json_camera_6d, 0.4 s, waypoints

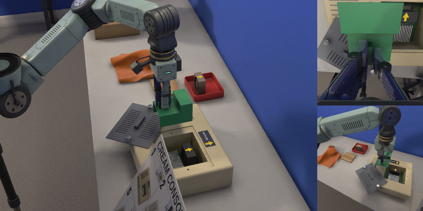R 15 -12 1244, 3 80 60, 26 57 -78, 7. Camera 1706, -4 -80 -60
{"arm": {"position": [0.015, -0.012, 1.244], "rotation": [0.964, -0.185, 0.193, 0.265, 0.573, -0.776], "gripper": 0.007}}

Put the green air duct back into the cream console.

{"arm": {"position": [0.027, 0.067, 1.195], "rotation": [0.963, -0.189, 0.190, 0.265, 0.568, -0.780], "gripper": 0.000}}
